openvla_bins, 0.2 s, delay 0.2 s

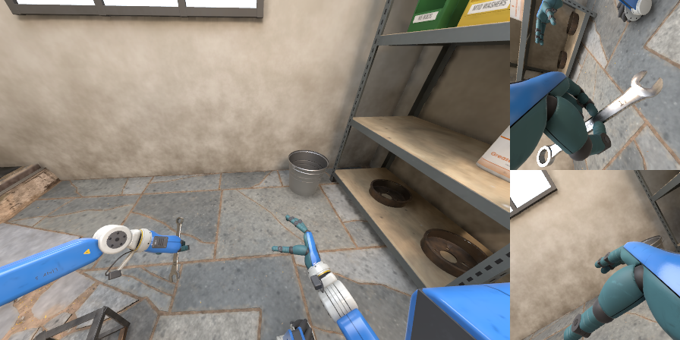R 94 215 581, -84 -19 52, 48 -69 53, 96, tips 15 -12 123, 21 106 124, 4 106 125. L -279 287 619, -3 50 86, -100 5 -7, 6, tips 17 -30 107, 18 -57 108, 6 -45 63. Base. Head -10 35. Camera 884, 0 -82 -57

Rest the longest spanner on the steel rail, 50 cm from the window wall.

128 128 128 128 128 128 255 128 128 128 128 128 128 128 128 128 128 128 128 128 128 128 0 128 128 128 128 128 128 128 128 128 179 121 137 128 128
